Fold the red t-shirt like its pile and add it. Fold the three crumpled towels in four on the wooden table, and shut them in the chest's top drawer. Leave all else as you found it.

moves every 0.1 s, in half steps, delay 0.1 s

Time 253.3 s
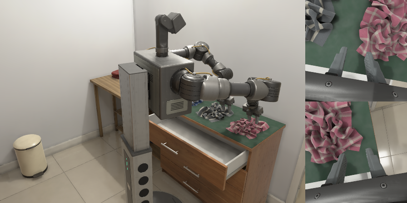C525 R656693582527594521562499422039e633611509 L625693621527594522563500422036e577593645

hold
hold
hold
L496496500
hold
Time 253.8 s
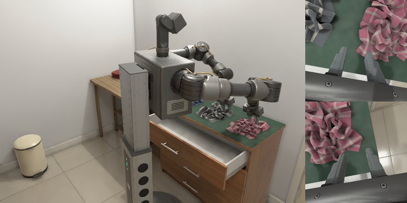C525 R657694581527594521562500421039e633611509 L626694621527594522563500422036e577593645

hold
R494520504499508502497 L500512500
R485540509499518502493 L497520501499502502497
R480560515499528502500 L495530502
R484568517499534502496 L495534502497504503500
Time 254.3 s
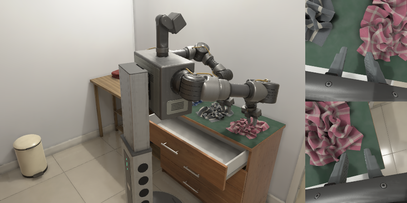C525 R655699582528594518555500417032e632613511 L626696621526594521562500422036e577595645

R490576513498538504500 L496542500497504503500
R498576510498538504500 L500540500498504504497
R508576508499528502500 L499540497
R515572506500518500500 L499536497
R519552506 L498530499498502499500
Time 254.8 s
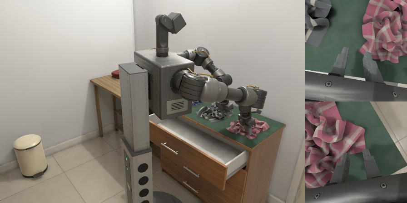C525 R655719585529595509529500404028e625626524 L625707621524595519560501420030e577602645

R521530507 L500520500
R515512505 L499510502500500500500
hold
hold
R500498500500500500497
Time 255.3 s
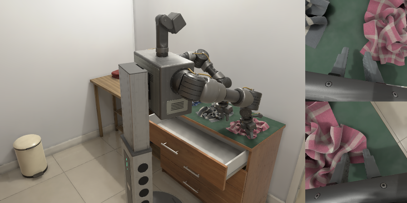C525 R658725587530595508527500404028e622631528 L625710621525595519559500420030e577606645

hold
hold
hold
hold
R500502500
R500506500
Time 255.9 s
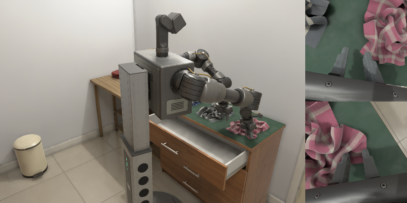C525 R658724587530595508527500404025e622631528 L625710621525595519559500420030e577606645

R498508499
R498508499
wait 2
R498506499
hold
L500500500
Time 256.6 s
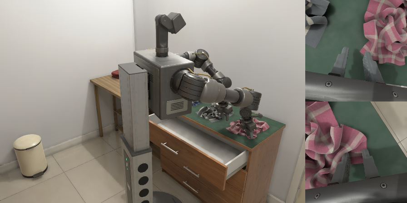C525 R658725587530595508527500404025e622631528 L625710621525595519559500420030e577606645

hold
hold
hold
R500506500500500500496
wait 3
R499508497499500502495
hold
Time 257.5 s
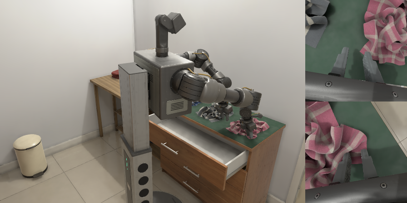C525 R658725587530595509527500404021e622631528 L625710621525595519559500420030e577606645

R499506497500500500497
hold
R499506497499500502496
R499508497
hold
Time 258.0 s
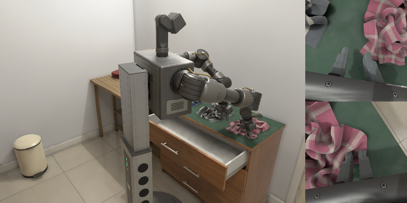C525 R658725587530595509527501404011e622631528 L625710621525595519559500420030e577606645

hold
R501506498500500500496
hold
hold
hold
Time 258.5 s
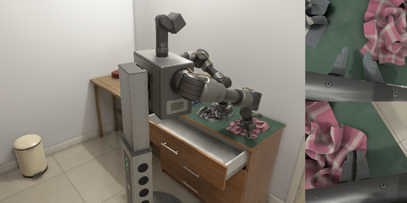C525 R658725587530595509527501404005e622631528 L625710621525595519559500420030e577606645

R498508499498502499495
hold
R498506499
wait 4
R498508499
hold
hold
R505496493 L503504499
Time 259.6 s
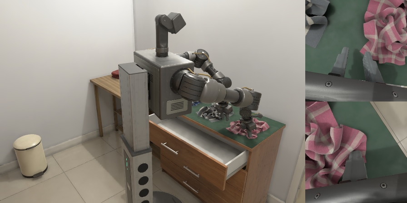C525 R658725587530595508526500404000e622631528 L625710621525595519559500420030e577606645

R510484487499498502500 L504506495
R518474479 L507510490
R517470477502494501500 L510514487498500499500
R515474476502486501500 L512522483
R514482478500480500500 L517528481
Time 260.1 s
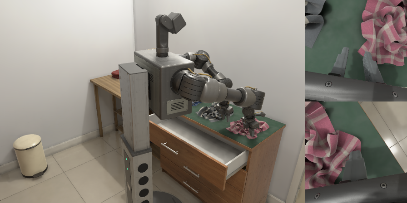C525 R661721583529595509528500404000e625628524 L626712619525595518560500420030e578608643

R513488480500476500500 L522536475
R512490483500478500500 L526540474
R506494485500482500500 L520538478e502544466
R504496491500486500500 L516528483e501538472
R502498496 L508514492e499522487
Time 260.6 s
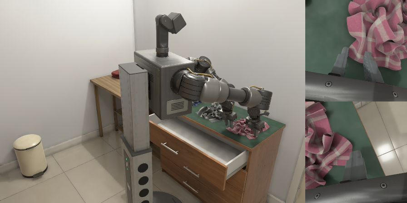C525 R664717578527595514545500411000e629625515 L631721613525595518560500420030e579617634

L503504497
hold
hold
hold
R500500500500500500515 L502502501500500500503
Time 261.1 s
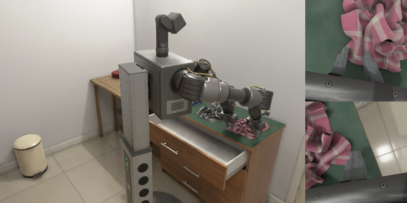C525 R664717578527595515548500412000e629624514 L633723612525595518559499420030e579619632

R500500500500500500529 L503504503502500501504
L506506502
R498500499500500500527 L506504502500500500504
L504504500
L506504502
